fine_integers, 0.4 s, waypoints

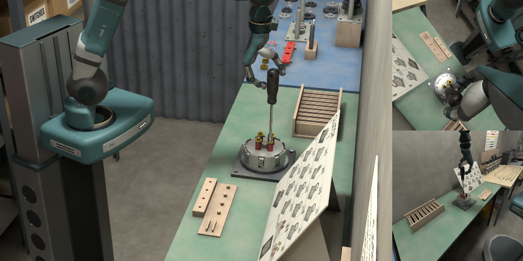R 463 300 298, 52 30 -80, -69 -40 -60, 46, tips 16 16 124, 24 77 125, 7 78 125. Base. Camera 1182 -1097 1041, -50 71 -50, 83 56 -2
46287,29950,29824,-22059,12815,-4283,4636,1556,1620,12410,2373,7714,12514,654,7799,12532,0,0,0

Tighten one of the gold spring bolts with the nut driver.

46288,29955,29824,-22054,12827,-4291,3525,1462,2126,12409,2372,7088,12513,652,7044,12530,0,4,-2
